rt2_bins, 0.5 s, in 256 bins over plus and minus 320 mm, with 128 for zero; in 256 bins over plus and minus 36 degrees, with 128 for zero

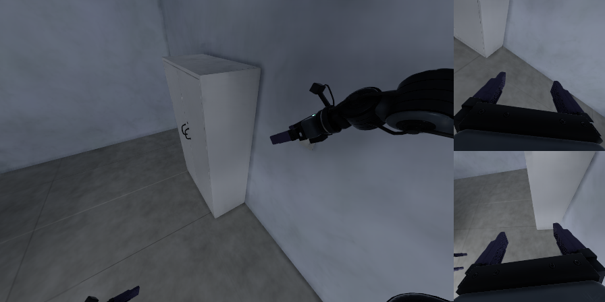R 430 -473 1415, 76 -1 -65, -2 -100 -1, 94. L 462 109 991, 2 -84 -55, -95 -19 26, 94. Base. Camera 227 -55 1679, 60 -50 -62, -64 -77 0

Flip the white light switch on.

0 128 128 128 128 128 128 0 128 128 128 128 128 128 0 128 129 128
